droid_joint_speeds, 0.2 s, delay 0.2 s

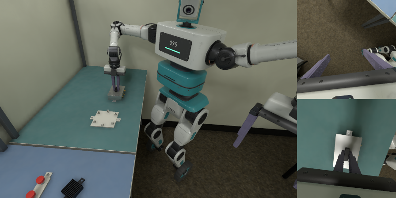R joints 84 75 -103 131 -103 78 10, 319 -300 50, 0 0 -100, -74 68 0, 15. L joints 8 117 -6 95 117 -90 2, 352 529 280, 0 0 -100, 0 -100 0, 128. Torso joints 368. Base. Camera 730 492 608, -54 -60 -59, -77 64 6

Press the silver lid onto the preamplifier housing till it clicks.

[-0.01, 0.00, 0.00, 0.00, 0.00, 0.00, 0.00, 1.00, 0.00, 0.00, -0.01, 0.01, -0.01, 0.01, 0.00, 0.00, 0.004, 0.000, 0.000, 0.00]
